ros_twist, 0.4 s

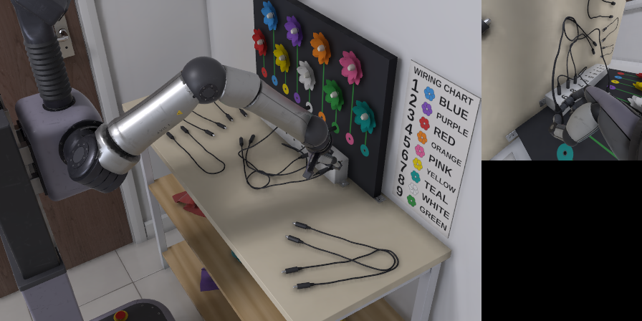R 617 -245 100, 63 -29 -72, 0 93 -37, 3, tips 15 27 91, 15 47 92, 6 38 52, -8 36 47. Base. Camera -104 -1130 1013, 36 70 -62, 87 -50 -6

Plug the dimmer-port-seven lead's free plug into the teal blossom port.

twist: {linear: {x: 0.094, y: -0.026, z: 0.036}, angular: {x: 0.00, y: 0.03, z: -0.02}}
gripper: {position: 0.000}
thumb: {thumb_x: 0.000, thumb_y: 0.000, thumb_z: 0.000}
index: {index_x: 0.000, index_y: 0.000, index_z: 0.000}
middle: {middle_x: 0.000, middle_y: 0.000, middle_z: 0.000}
ring: {ring_x: 0.000, ring_y: 0.000, ring_z: 0.000}
cmd_vel: {linear: {x: 0.000, y: 0.000}, angular: {z: 0.000}}
